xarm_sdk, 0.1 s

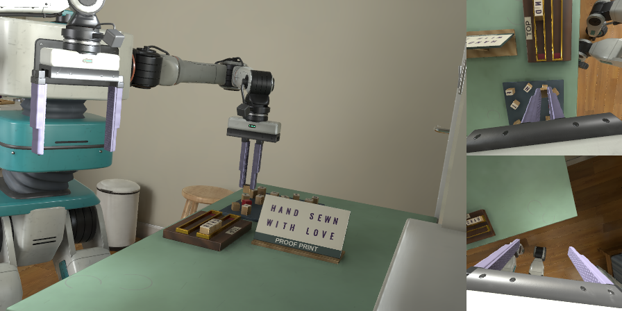R 417 -141 227, 0 0 -100, 0 -100 0, 128. L 326 401 94, 0 0 -100, -86 -51 0, 17. Base. Camera 1331 -632 418, -71 68 -17, 68 73 11
right.set_servo_cartesian([417.1, -140.6, 227.3, 180.0, 0.1, 0.0])
right.set_gripper_position(850)
left.set_servo_cartesian([326.1, 401.3, 94.4, -179.8, 0.2, -59.0])
left.set_gripper_position(112)
base.move(0.0, 0.0, 0.0)

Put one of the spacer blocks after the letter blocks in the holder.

right.set_servo_cartesian([417.1, -141.0, 227.2, 180.0, 0.1, 0.0])
left.set_servo_cartesian([345.0, 366.0, 94.4, -179.8, 0.2, -39.0])
left.set_gripper_position(0)
